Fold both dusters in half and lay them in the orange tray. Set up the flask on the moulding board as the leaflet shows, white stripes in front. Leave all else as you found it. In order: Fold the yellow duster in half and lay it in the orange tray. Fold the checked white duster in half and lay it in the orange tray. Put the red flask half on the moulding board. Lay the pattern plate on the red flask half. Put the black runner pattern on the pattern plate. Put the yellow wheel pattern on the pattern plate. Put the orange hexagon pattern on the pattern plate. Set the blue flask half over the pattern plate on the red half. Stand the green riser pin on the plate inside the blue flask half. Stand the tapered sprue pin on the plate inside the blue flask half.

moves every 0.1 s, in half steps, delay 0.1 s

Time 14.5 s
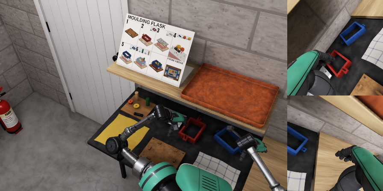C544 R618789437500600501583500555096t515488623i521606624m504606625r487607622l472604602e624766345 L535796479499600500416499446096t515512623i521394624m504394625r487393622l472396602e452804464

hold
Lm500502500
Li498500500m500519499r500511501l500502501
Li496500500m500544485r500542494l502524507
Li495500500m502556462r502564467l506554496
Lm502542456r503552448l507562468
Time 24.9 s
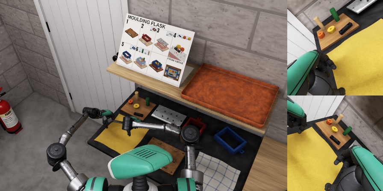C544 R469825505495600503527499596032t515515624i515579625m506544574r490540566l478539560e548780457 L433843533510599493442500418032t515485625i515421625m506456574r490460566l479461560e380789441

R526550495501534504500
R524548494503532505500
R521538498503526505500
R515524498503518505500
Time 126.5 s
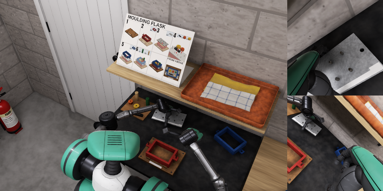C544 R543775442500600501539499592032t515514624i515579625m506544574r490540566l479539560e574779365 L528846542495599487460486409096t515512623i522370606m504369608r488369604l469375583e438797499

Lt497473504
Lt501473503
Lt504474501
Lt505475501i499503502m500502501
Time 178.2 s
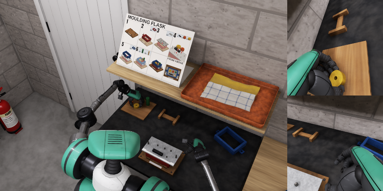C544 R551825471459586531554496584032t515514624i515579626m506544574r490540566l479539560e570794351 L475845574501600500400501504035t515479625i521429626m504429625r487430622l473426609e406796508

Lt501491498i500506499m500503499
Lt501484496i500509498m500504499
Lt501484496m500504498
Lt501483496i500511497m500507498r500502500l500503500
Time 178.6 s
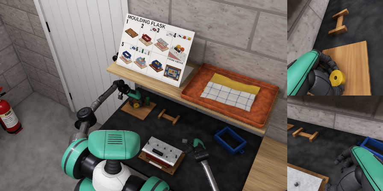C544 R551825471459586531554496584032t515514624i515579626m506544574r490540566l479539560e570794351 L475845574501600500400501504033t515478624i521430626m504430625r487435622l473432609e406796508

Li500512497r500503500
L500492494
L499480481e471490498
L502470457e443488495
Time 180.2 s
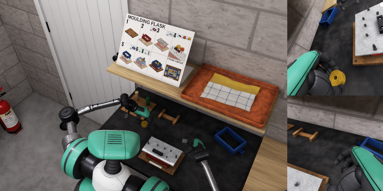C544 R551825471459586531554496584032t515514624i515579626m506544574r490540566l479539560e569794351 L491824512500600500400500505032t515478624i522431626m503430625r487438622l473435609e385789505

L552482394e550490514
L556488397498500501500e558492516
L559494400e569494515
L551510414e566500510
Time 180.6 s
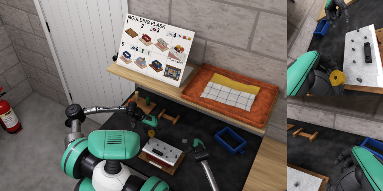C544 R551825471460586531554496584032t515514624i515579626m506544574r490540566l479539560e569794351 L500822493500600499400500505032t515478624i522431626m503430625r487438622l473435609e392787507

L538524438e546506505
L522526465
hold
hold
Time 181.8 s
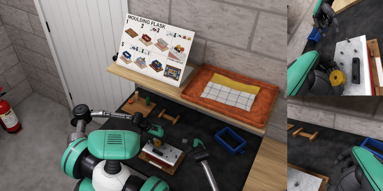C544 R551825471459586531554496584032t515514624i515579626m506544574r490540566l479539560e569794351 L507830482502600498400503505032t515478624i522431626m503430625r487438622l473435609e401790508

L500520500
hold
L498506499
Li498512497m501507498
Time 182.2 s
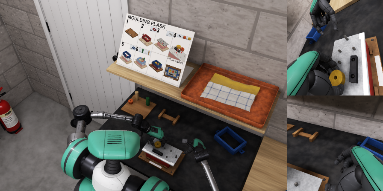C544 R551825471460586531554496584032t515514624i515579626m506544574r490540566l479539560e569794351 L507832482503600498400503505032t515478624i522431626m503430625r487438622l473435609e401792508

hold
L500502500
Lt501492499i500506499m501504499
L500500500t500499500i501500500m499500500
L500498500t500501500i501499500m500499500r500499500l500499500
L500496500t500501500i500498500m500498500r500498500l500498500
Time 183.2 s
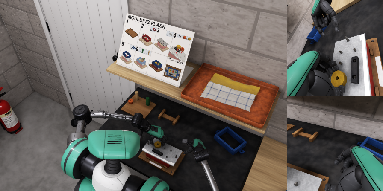C544 R551825471459586531554496584032t515514624i515579626m506544574r490540566l479539560e569794351 L507828482502600498400503504039t515481624i522427626m503427625r487434622l473431609e401790508

L457460550500468500500t500509500r500484500l500483500
L446476566499462502500r500488500e438480491
L439492577499460502500i499498500m501498500
L438502582501458502500
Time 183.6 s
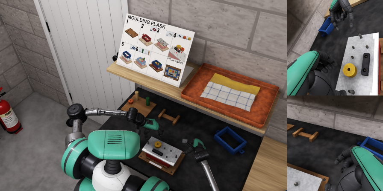C544 R551825471459586531554496584032t515514624i515579626m506544574r490540566l479539560e569794351 L500822491503600498401502485061t515491624i522415626m503415625r487417622l472412609e393787507

L437506584502460501500
L439510587500460500500
L439514591500460500500
L441516594501458502500
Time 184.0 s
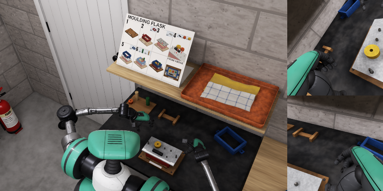C544 R551825471459586531554496584032t515514624i515579626m506544574r490540566l479539560e570794351 L488823508503600499409502458062t515492624i521415626m504415625r487414622l472412609e380787503

L442518596501460502500e467498483
L443520600502460501500e471498484
L446520605500460500500e478500488
L448522606500460500500e489504495
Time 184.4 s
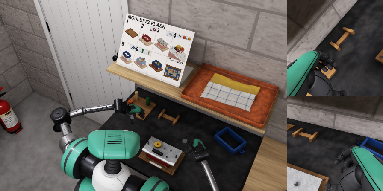C544 R551824471460586531554495584032t515514624i515579626m506544574r490540566l479539560e569794351 L476826527502600500425502434062t515492624i521415626m504415625r487414622l472412609e372787499

L453520609502462501500e498504499
L459520611502464501500
L465514613502466501500
L471516612500466500500
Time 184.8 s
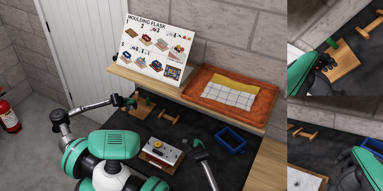C544 R551824471460586531554496584032t515514624i515579626m506544574r490540566l479539560e569794351 L467831549502600501445501417062t515492624i521415626m504415625r487414622l472412609e372788499

L482514616500468500500
L494514619500468500500
L504514605501472502500e571502528
L513516580501478502500e568500523
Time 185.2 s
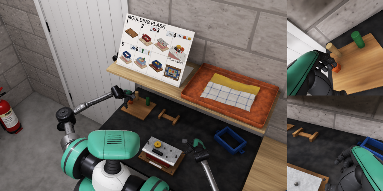C544 R551825471460586531554496584032t515514624i515579626m506544574r490540566l479539560e569794351 L462834576502600500468500405062t515492624i521415626m504415625r487414622l472412609e385789505

L516510548502486501500
L511502522
hold
hold
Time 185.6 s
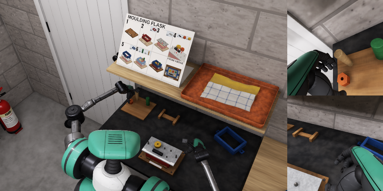C544 R551825471459586531554496584032t515514624i515579626m506544574r490540566l479539560e570794351 L464836584501600500476500403062t515492624i521415626m504415625r487414622l472412609e391789507

L502500499
L502504499t500497500i500501500m500503500r500502500l500502500
L504516501t500491500i500507500m500508500r500508500l500508500
L504532501499498502500t500488500i500510500m500512500r500512500l500511500
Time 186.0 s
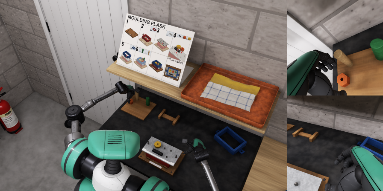C544 R551825471459586531554496584032t515514624i515579626m506544574r490540566l479539560e570794351 L465836584501600500476501403061t515491624i521415626m504415625r487414622l472413609e391790507

L502540501t500489500i500511500m500512500r500512499l500511500
L502538501t500490500i500512500m500512500r500513499l500511500
L500524500t500491500i500513500m500510500r500511500l500511500
Lt500491500i500507500m500505500r500505500l500504500
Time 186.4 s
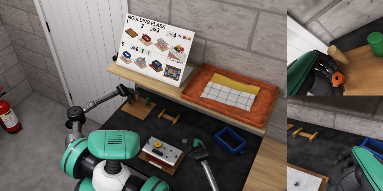C544 R551825471459586531554496584032t515514624i515579626m506544574r490540566l479539560e570794351 L465844585500600500477500403032t515477625i521429626m504431626r487431621l472428610e393793507

Lt500501499i500502499m500501499r500505500l500505500
Lt500494498i500504498m500502499r500504500l500505500
Lt501488496i500508497m500504498
Lt501482496i500509498m500504499
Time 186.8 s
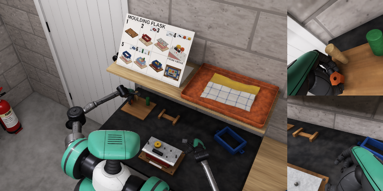C544 R551825471459586531554496584032t515514624i515579626m506544574r490540566l479539560e570794351 L465845585500600500477500403028t515476624i521433625m504433625r487437622l472435610e393793507

Lt501484496
Lm500507498r500501500l500501500
Lt500490498m500509498r500502500
L500494494t500493498i499504499m500508497
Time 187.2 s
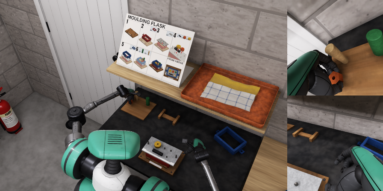C544 R551825471459586531554496584032t515514624i515579626m506544574r490540566l479539560e570794351 L465845585500600500477500403023t516472623i521436625m504432626r487439622l472437610e393793507

L497484481500502500500
L498474456500508500500t499491498
L498470425500514500500m501506498
L507470400499520498500t499489497
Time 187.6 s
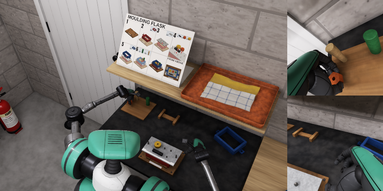C544 R551825471459586531554496584032t515514624i515579626m506544574r490540566l479539560e570794351 L465842581500600500475500403023t516473624i521437625m503433625r487440622l472438610e389792506

L512470389498522499500t500487497i500504499m501507498e445484481
L521470387500522500500t500486497i500505499e459484484
L527470387500522500500t500485496m501508497e470486488
L535472387498522499500t500486496
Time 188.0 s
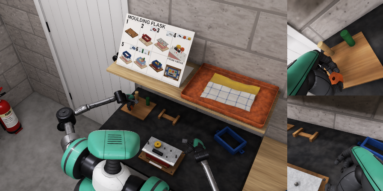C544 R551825471459586531554496584032t515514624i515579626m506544574r490540566l479539560e569794351 L467836560501600501462501408023t516472624i521437625m504433626r487440622l472438610e378789502

L541470391498522499500i500506498m501509497
L546472393498524499500
L550474396498524501500
L554474397498524501500
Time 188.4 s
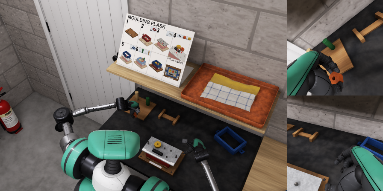C544 R551825471459586531554496584032t515514624i515579626m506544574r490540566l479539560e570794351 L474831538501600501448501415022t516472624i521437625m504433626r487440622l472438610e376788502

L557474398498524501500e539488517
L559478398498524499500e547488517
L563480401498524499500e557490518
L564480404498524499500t500489497i499504499e566492518
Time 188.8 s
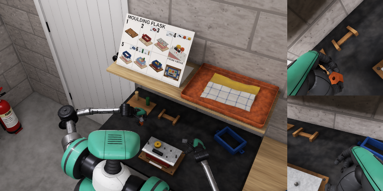C544 R551825471459586531554496584032t515514624i515579626m506544574r490540566l479539560e570794351 L485826517500600500434500424022t516472624i522437625m504433626r487440622l472438610e384787505

L568482405499524502500t500487496
L570486405499524502500t499491498i499502500m500508497
L574488406498524499500
L573492408499524498500i500503499e588494504
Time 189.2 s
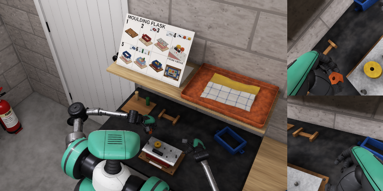C544 R551825471459586531554496584032t515514624i515579626m506544574r490540566l479539560e570794351 L499823498499600500423499436023t516472624i521437625m504433626r487440622l472438610e399785508

L575500411499526498500t500490497e590494498
L567508423500524500500t500489497
L553520444500518500500t500488497i499503499m501508497
L532522467500512500500t500487497i499504499m501509497
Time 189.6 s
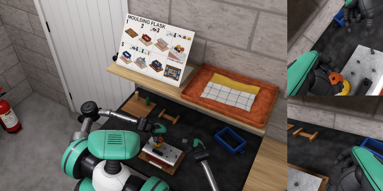C544 R551825471460586531554496584032t515514624i515579626m506544574r490540566l479539560e570794351 L513822481499600499413499451023t515473624i521437625m504433626r487440622l472438610e416784508

L513512485t500486496i499505499
hold
hold
L499500502
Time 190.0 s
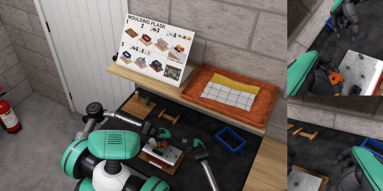C544 R551825471459586531554496584032t515514624i515579626m506544574r490540566l479539560e570794351 L517825476499600499411499455023t515472624i521437625m504433626r487440622l472438610e421786508

hold
hold
hold
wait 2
L500500500501506498500
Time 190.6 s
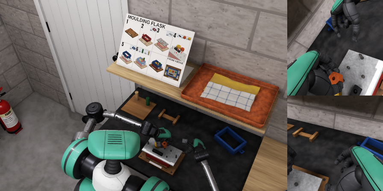C544 R551825471459586531554496584032t515514624i515579626m506544574r490540566l479539560e570794351 L517825476499600499411499455023t515472624i521437625m504433626r487440622l472438610e421786508

L499500498501514498500
L499498498501518498500
L499498496501520498500
L501498496501520498500
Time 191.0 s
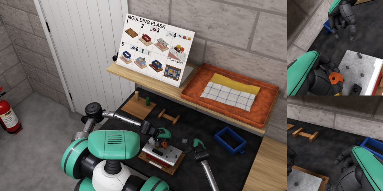C544 R551825471459586531554496584032t515514624i515579626m506544574r490540566l479539560e570794351 L517825476500600499407500462023t515472624i521437625m504433626r487440622l472438610e419787508

L499500496501520498500m501510496
L499500496501518498500
L499500498501516498500
L499498498501510498500
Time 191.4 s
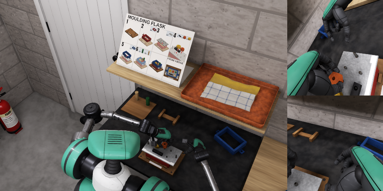C544 R551825471459586531554496584032t515514624i515579626m506544574r490540566l479539560e570794351 L517825475502600500403502476023t515472624i521437625m504433626r487440622l472438610e417788508

L500498500
hold
hold
L500510500
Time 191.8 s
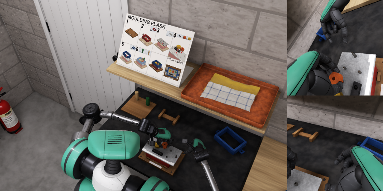C544 R551825471459586531554496584032t515514624i515579626m506544574r490540566l479539560e570794351 L517825475503600500402503479023t515472624i521437625m504433626r487440622l472438610e416788508

L501520498499500502500e500502500
L501524498
L500518500
L498518499
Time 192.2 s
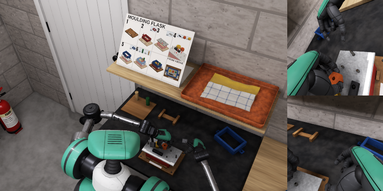C544 R551825471460586531554496584032t515514624i515579626m506544574r490540566l479539560e570794351 L517829475502600500402502479023t515472624i521437625m504433626r487440622l472438610e416789508

L498518499
L500512500
hold
hold
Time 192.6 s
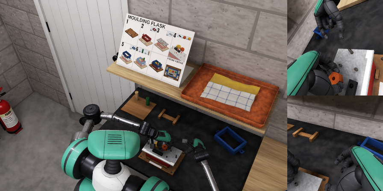C544 R551825471460586531554496584032t515514624i515579626m506544574r490540566l479539560e569794351 L517831475502600500402502479023t515473624i521437625m504433625r487440622l472438610e416790508

Rt500498500i500503500m500500501
Rt500487501i501517498m499504513r500499505l500500501
Rt499470496i503531493m498524534r498509529l500500515
Rt500459488i505539487m497564538r495545548l497520540
Rt499464483i505533485m499579521r493581535l492561539
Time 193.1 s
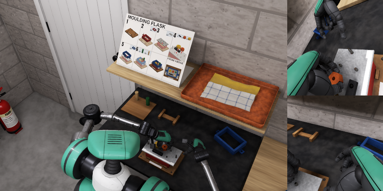C544 R551825471459586531554496584055t515502625i516595624m505548589r491539575l479538563e569794351 L517831475502600500402502479023t515473624i521437625m504433625r487440622l472438610e416790508

Rt499477485i504522487m500559502r498580510l488583510
Rt500490491m501527494r502545494l492563489
Rt501496496m500511495r504517492l499529483
Ri500501499r502508495l502509491
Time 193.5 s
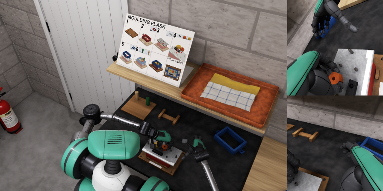C544 R551825471459586531554496584096t514465608i521629608m504624611r485623609l468615594e569794351 L517831475502600500402502479023t515473624i521437625m504433625r487440622l472438610e416790508

R507500504497500495500r501506496l501505494 Lt500493498i500502499m500505498
R522502510493500490500l500503496 Lt501500500i500501500m500501500
R550506522488504484500 L500498500t500501500i500499500m500499500r500499500l500499500
R582510533484512481500 L500496500t500501500i500498500m500498500r500498500l500498500
